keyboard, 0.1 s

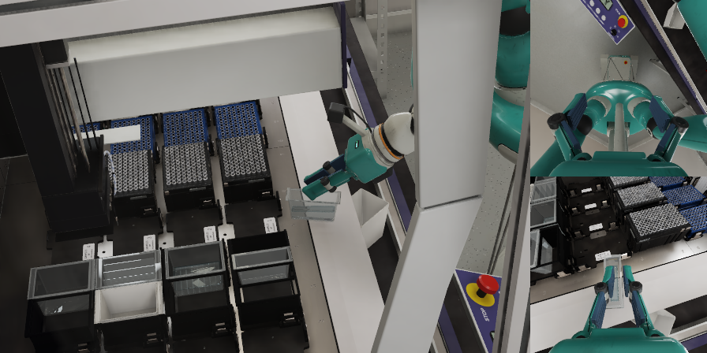R 3 956 1107, -79 60 10, 14 2 99, 14. L 393 703 1156, 0 100 0, -79 0 62, 96. Camera 1014, -5 64 76, 100 8 0

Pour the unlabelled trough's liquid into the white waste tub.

-
